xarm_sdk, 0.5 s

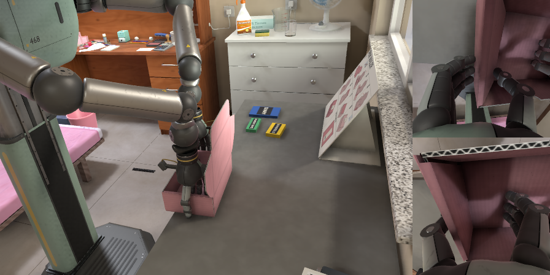R 568 -81 780, 0 -1 -100, -8 100 -1, 86, tips 0 -52 145, 23 51 146, 0 51 146, -23 51 146. L 520 104 796, 12 -16 -98, 6 -98 17, 33, tips 0 32 144, 23 -19 146, 0 -19 146, -23 -21 146. Base. Camera 936 -778 1439, -35 80 -49, 93 35 -10
right.set_servo_cartesian([568.4, -80.8, 780.4, -179.6, 0.1, -175.6])
right.set_gripper_position(578)
right.move_thumb(0.0, -52.5, 145.0)
right.move_index(23.0, 51.5, 146.3)
right.move_middle(0.0, 51.0, 146.4)
right.move_ring(-23.0, 51.2, 146.4)
left.set_servo_cartesian([519.7, 104.5, 796.0, 170.4, -6.0, 4.7])
left.set_gripper_position(225)
left.move_thumb(0.0, 31.9, 144.4)
left.move_index(23.0, -19.0, 146.1)
left.move_middle(0.0, -19.2, 146.1)
left.move_ring(-23.0, -21.1, 145.8)
base.move(0.0, 0.0, 0.0)

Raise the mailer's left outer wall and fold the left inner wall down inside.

right.set_servo_cartesian([565.8, -83.0, 771.3, -177.6, -0.1, -175.5])
right.set_gripper_position(619)
right.move_thumb(0.0, -52.4, 145.3)
right.move_index(23.0, 46.8, 147.3)
right.move_middle(0.0, 56.2, 146.5)
right.move_ring(-23.0, 48.2, 147.4)
left.set_servo_cartesian([520.6, 106.0, 794.5, 174.4, -6.0, 4.2])
left.set_gripper_position(77)
left.move_thumb(0.0, 20.9, 142.2)
left.move_index(23.0, -12.0, 145.0)
left.move_middle(0.0, -12.2, 144.8)
left.move_ring(-23.0, -15.3, 145.3)
base.move(0.0, 0.1, 0.0)
